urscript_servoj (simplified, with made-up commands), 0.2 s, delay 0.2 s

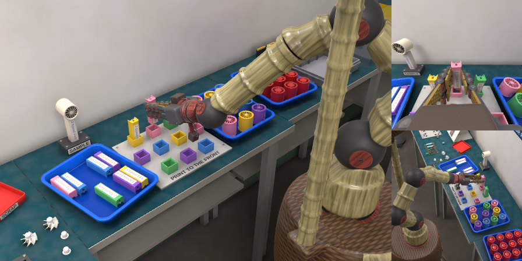R joints -49 -32 76 93 -119 39 137, 530 347 920, 90 21 -37, 24 -97 5, 24. Torso joints 47. Base. Camera -565 781 1660, 72 -38 -58, -47 -88 -1
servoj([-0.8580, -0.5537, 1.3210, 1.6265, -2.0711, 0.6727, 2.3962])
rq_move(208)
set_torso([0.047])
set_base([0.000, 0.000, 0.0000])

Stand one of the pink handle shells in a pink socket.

servoj([-0.8594, -0.5468, 1.3499, 1.6155, -2.1051, 0.6908, 2.4882])
rq_move(216)
set_base([0.000, 0.000, -0.0002])
